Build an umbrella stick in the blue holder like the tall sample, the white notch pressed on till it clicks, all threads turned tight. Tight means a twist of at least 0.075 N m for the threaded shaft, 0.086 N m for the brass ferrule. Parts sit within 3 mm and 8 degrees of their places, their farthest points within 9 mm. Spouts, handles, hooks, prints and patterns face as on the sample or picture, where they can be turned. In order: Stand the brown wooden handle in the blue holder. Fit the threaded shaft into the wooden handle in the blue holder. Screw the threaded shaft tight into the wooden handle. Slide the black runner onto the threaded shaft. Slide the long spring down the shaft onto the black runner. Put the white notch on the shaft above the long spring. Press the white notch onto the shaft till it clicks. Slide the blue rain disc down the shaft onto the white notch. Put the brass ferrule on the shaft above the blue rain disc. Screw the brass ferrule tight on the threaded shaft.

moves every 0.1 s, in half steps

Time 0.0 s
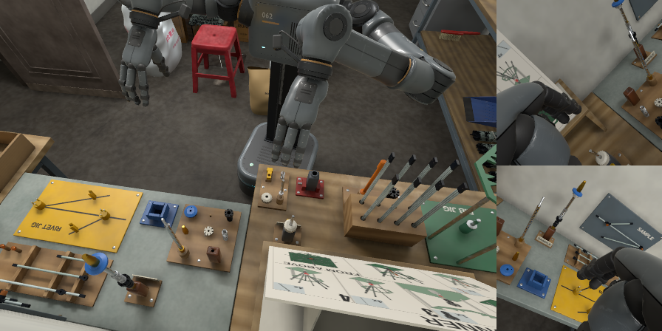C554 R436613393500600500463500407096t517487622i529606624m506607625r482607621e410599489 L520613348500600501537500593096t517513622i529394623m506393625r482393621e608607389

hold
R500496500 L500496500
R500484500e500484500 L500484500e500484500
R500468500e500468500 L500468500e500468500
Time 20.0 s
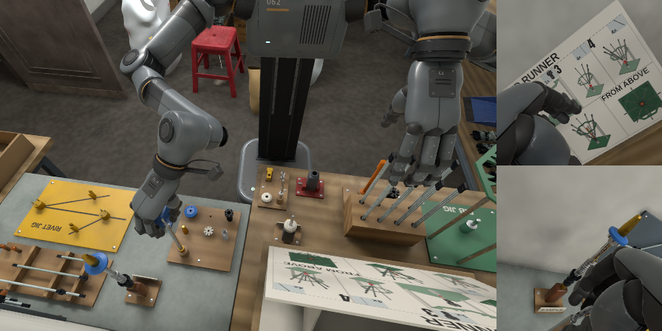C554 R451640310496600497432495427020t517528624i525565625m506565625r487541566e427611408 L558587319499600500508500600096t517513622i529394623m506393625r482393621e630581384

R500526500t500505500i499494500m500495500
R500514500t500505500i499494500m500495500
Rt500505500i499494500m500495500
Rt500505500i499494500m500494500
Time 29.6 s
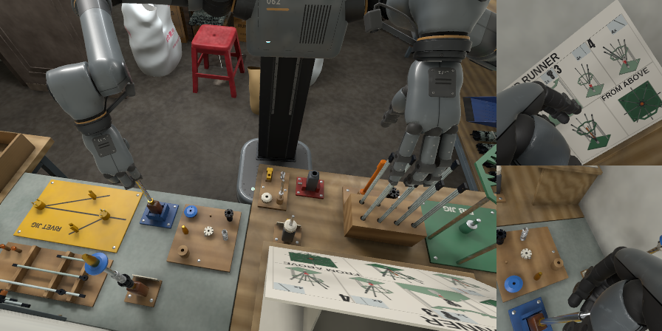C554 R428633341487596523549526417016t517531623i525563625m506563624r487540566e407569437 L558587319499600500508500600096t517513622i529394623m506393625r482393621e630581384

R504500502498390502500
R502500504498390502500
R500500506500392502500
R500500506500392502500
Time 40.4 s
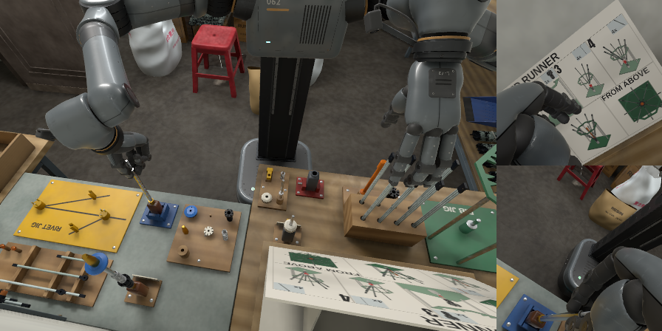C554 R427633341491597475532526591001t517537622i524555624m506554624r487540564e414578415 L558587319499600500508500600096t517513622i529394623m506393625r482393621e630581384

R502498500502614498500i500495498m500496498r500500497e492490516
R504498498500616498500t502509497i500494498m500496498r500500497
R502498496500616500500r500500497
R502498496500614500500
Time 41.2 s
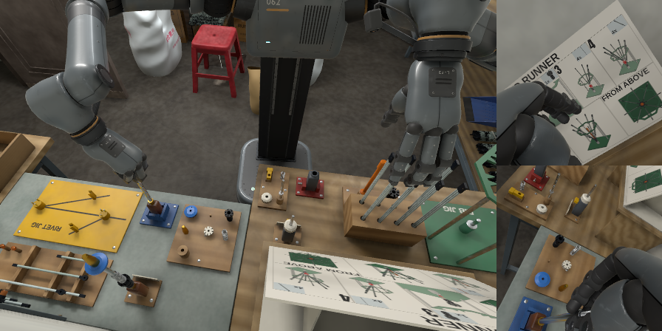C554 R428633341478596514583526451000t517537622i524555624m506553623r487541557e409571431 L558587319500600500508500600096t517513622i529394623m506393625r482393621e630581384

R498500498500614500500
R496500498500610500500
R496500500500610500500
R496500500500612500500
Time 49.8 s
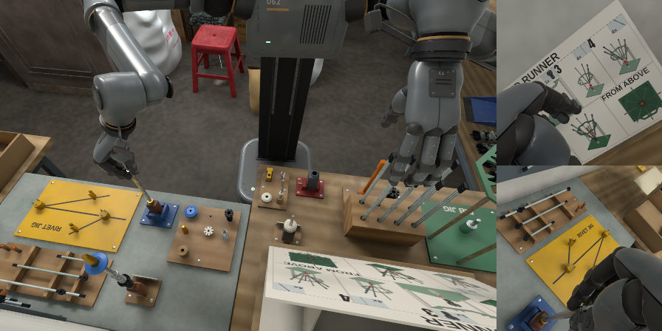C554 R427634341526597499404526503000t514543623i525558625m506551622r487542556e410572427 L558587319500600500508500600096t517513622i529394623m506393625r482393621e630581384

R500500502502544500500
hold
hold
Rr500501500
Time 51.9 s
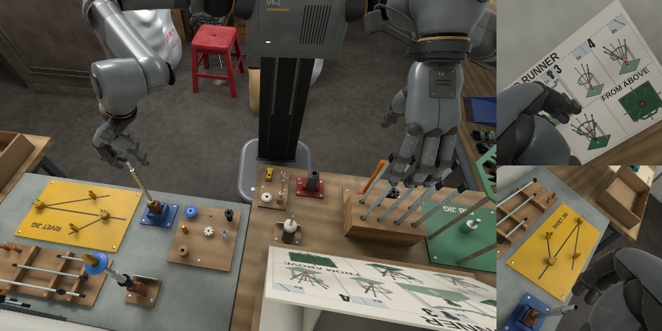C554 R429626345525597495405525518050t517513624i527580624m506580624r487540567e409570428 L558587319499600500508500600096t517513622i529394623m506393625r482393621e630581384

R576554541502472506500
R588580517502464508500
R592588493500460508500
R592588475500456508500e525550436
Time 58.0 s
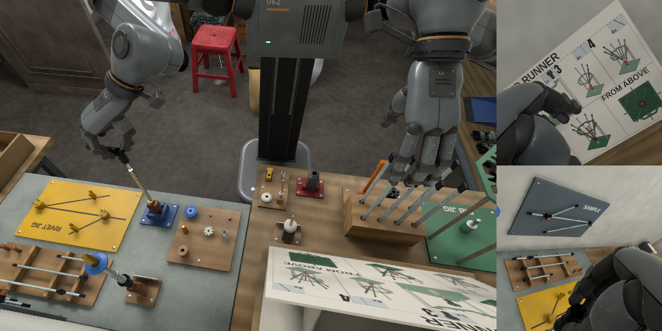C554 R427613341494600500411495455018t517530623i525564624m506564624r487542556e409565433 L558587319499600500508500600096t517513622i529394623m506393625r482393621e630581384

R500510500
R500510500
R500510500
R500510500
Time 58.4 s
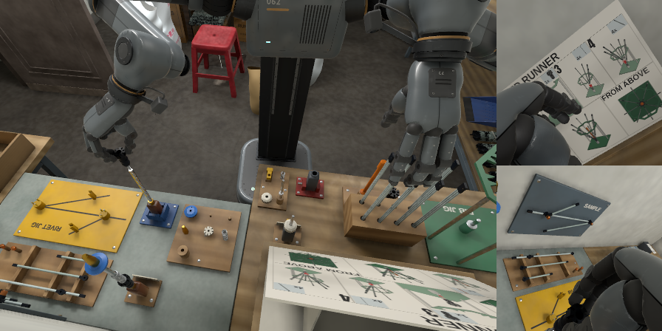C554 R427615341493600500411494455018t517530623i525564624m506564624r487542556e409565433 L558587319499600500508500600096t517513622i529394623m506393625r482393621e630581384

R500512500
R500512500
R502512502
R500510502
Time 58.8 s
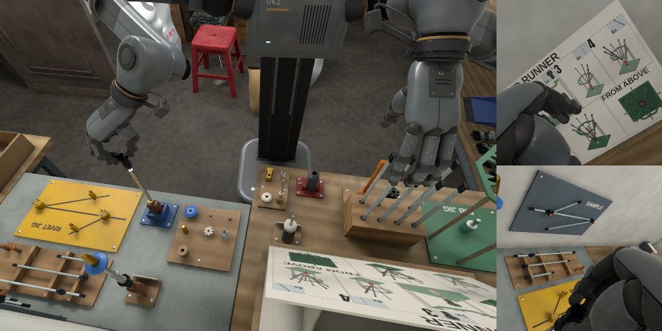C554 R427618341493600500411494455018t517530623i525564624m506564624r487542556e409566433 L558587319499600500508500600096t517513622i529394623m506393625r482393621e630581384

R500510500
R500510500
R500512500
R500512500e500498500
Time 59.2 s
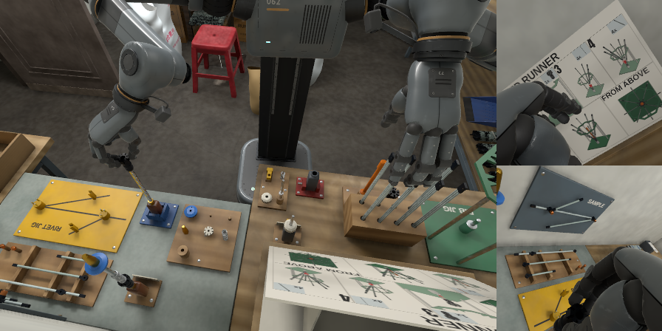C554 R427620341493600500411494455018t517530623i525564624m506564624r487542556e409567433 L558587319499600500508500600096t517513622i529394623m506393625r482393621e630581384

R500510500e502494498
R500508500
hold
hold
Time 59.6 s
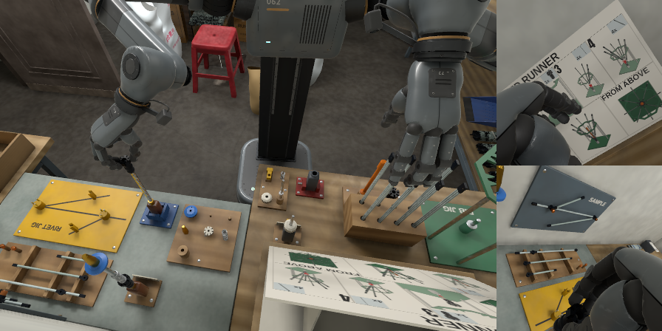C554 R427622341493600500411494455018t517530623i525564624m506564624r487542556e409566433 L558587319499600500508500600096t517513622i529394623m506393625r482393621e630581384

R500500500
hold
R500502502498500498500
R498516504486500494500
R496532504472498488500
R494544508462498482500
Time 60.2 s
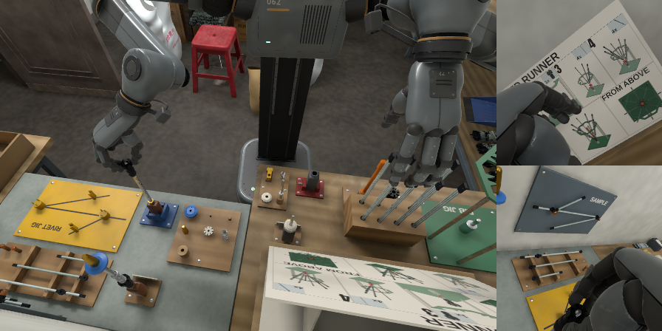C554 R427626341498599489411493455018t517530623i525564624m506564624r487542556e408566438 L558587319499600500508500600096t517513622i529394623m506393625r482393621e630581384

R494554510456498477500
R498562508462496480500
R500568506474496486500
R500572502486500492500
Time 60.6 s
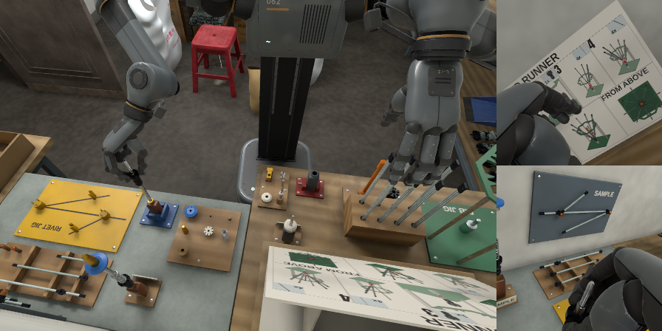C554 R427638342512592464411494455018t517530623i525565624m506564624r487542556e407565448 L558587319499600500508500600096t517513622i529394623m506393625r482393621e630581384

R500576500
R500576500
R500570500
R500552500
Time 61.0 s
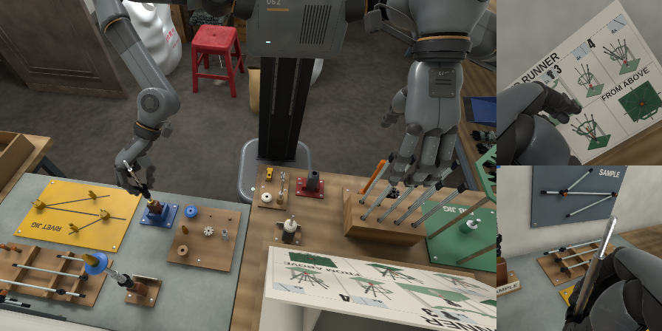C554 R427655342513592462411494455018t517530623i525565624m506564624r487542556e406573443 L558587319499600500508500600096t517513622i529394623m506393625r482393621e630581384

R500532500500500500500
R500516502
hold
hold
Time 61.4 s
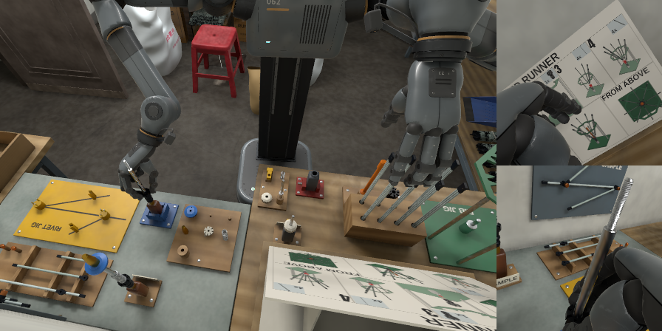C554 R427659342513592462411494455018t517530623i525565624m506564624r487542556e406575442 L558587319499600500508500600096t517513622i529394623m506393625r482393621e630581384

hold
Rt501509498i500495499m500496499r500501500
R500500498500498500500t500503500i500498500m500498500
Rt500499500i500501500m500501500r500499500
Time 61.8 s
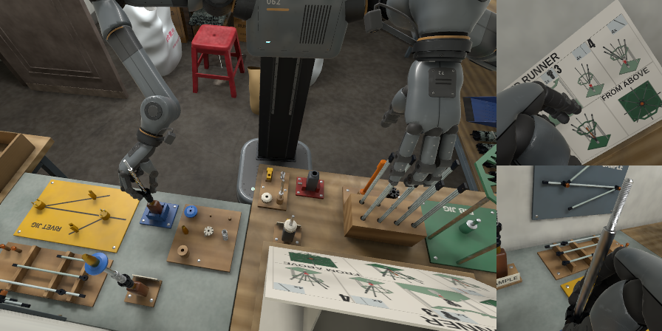C554 R427659342513592462411494454019t517529624i525565625m506564624r486543556e406575442 L558587319499600500508500600096t517513622i529394623m506393625r482393621e630581384

Rt500499500i500501500r500499500
Rt500499500i500502500m500502500
R498500502t500498500i500503500m500503500
R494492512t500494500i501506500m500507500r500500502
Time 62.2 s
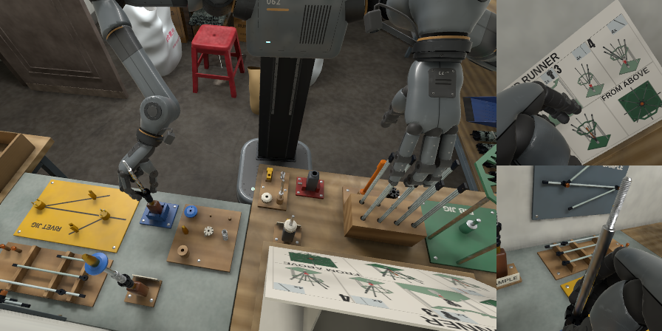C554 R426659342513592462411494454024t517527624i525568625m506567624r487542556e406575442 L558587319499600500508500600096t517513622i529394623m506393625r482393621e630581384

R492484526500502500500t500492500i501507500m500508500r500499505
R495478544r500500506
R507476554504498502500r500499506
R547490543508490504500r500499505
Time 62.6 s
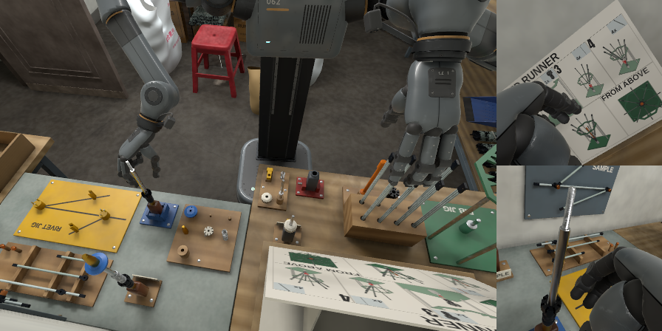C554 R427654352512592464412493454038t517520624i526574625m506574624r487541563e406568449 L558587319499600500508500600096t517513622i529394623m506393625r482393621e630581384

R588508519510484504500r500499504
R604524481514478506500e499548436
R599530449516474510500e505562410
R591534431516468512500
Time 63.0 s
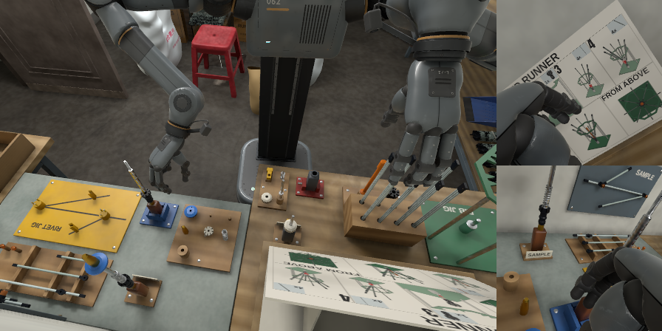C554 R446659348512596474420494441038t517519624i526574625m506574624r487540566e406577438 L558587319500600500508500600096t517513622i529394623m506393625r482393621e630581384

R587536425516466512500
R587532423516464514500
R585532425516466516500
R585534431514470516500
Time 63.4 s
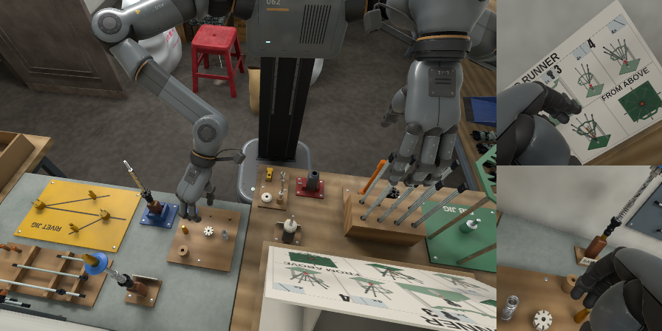C554 R468668330505599491441496419038t517519624i526574625m506574624r487540566e415590416 L558587319500600500508500600096t517513622i529394623m506393625r482393621e630581384

R581532439512474514500e563530417
R561522455508482512500
R540514470504488508500
R520508486
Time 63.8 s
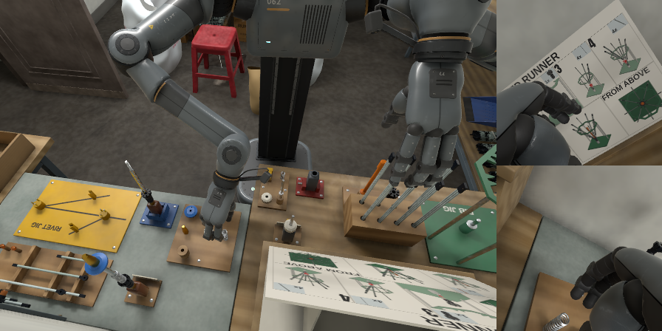C554 R480673322498600498452497412038t517519624i526574625m506574624r487540566e426595402 L558587319499600500508500600096t517513622i529394623m506393625r482393621e630581384

hold
hold
hold
hold
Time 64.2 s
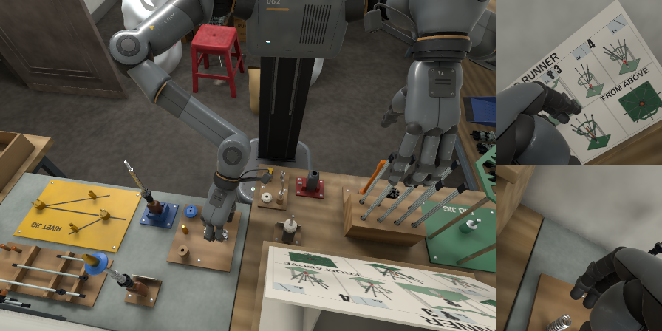C554 R480673322498600497452497412038t517519624i526574625m506574624r487540566e427596401 L558587319499600500508500600096t517513622i529394623m506393625r482393621e630581384

hold
hold
hold
hold
hold
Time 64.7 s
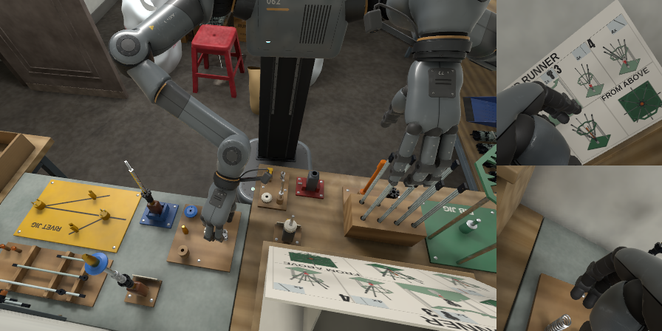C554 R480673322498600497452497412038t517519624i526574625m506574624r487540566e427596401 L558587319499600500508500600096t517513622i529394623m506393625r482393621e630581384

R502512498500500502500t500503500i500497500m500498501
R502526496t500505500i500495500m500496501
R500532498t500505500i500495500m500496500
R500530500t500505500i499495500m500494500
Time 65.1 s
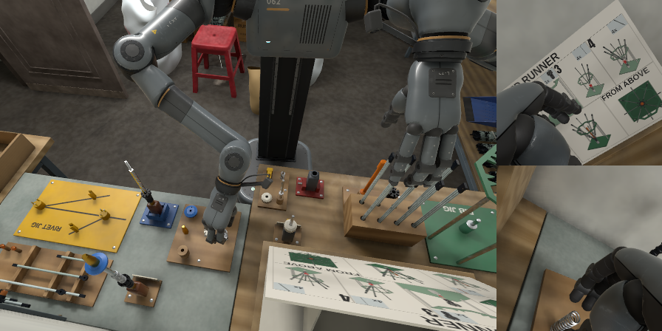C554 R480678321497600497452496412030t517524624i526569625m506571625r487540566e428599401 L558587319499600500508500600096t517513622i529394623m506393625r482393621e630581384

R500518500498500500500t500504500i499495500m500494500
Rt500504500i499495500m500495500
Rt500504500i499494500m500494500
Rt500504500i499494500m500494500
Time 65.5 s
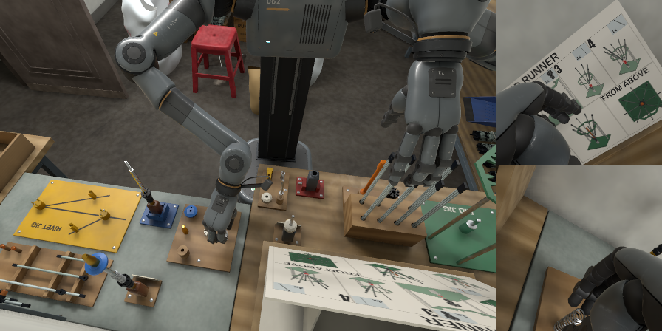C554 R480680321497600496452496412019t517528624i525563625m506564625r487540566e429600401 L558587319499600500508500600096t517513622i529394623m506393625r482393621e630581384

Rt500505500i499494500m500494500
Rt500505500i499494500m500494500
Rt500505500i499494500m500494500
Rt500501500i499494500m500494500
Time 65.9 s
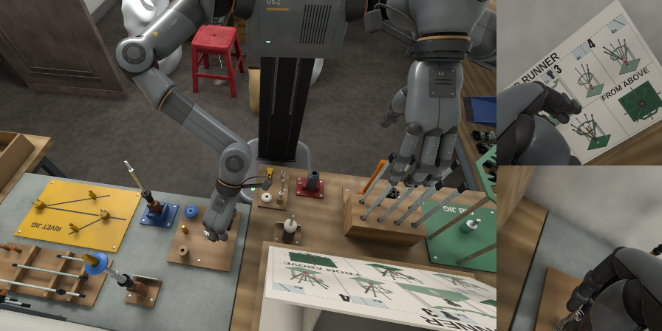C554 R480680321497600496452496412009t517532624i524557626m506557626r487540566e429600401 L558587319499600500508500600096t517513622i529394623m506393625r482393621e630581384

Rt500503499i500498499m500498499
Rt501508498i500497498m500498498r500500499
Rt502513496i500496497m500497497r500500497
R500498500
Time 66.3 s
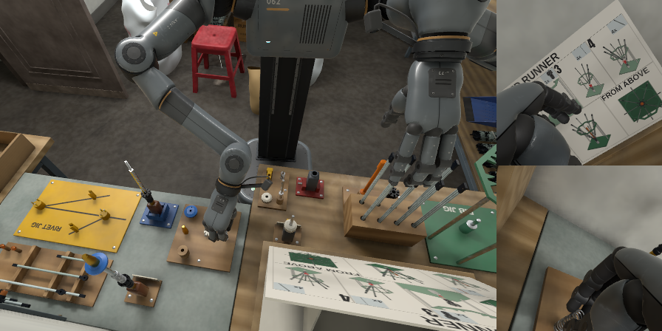C554 R480680321497600496452496412007t517533624i524557625m506557625r487540565e429600401 L558587319499600500508500600096t517513622i529394623m506393625r482393621e630581384

R500482502t501512497i499494498m500495498r500500497
R494462502500502500500t500510497m500494498r500500497e490474500
R476438510500510500500i499493498
R456418517500518500500r500500497
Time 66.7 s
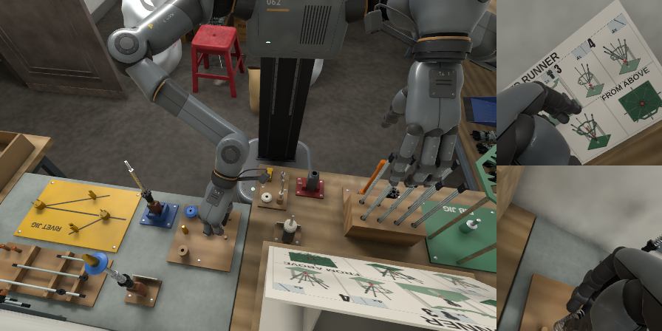C554 R476669322497600496448495415006t517534623i524556625m506557625r487540561e426595402 L558587319499600500508500600096t517513622i529394623m506393625r482393621e630581384

R440406523500522500500
R432398527500524500500r500501497e460438540
R428396529502526500500
R426396529502526500500
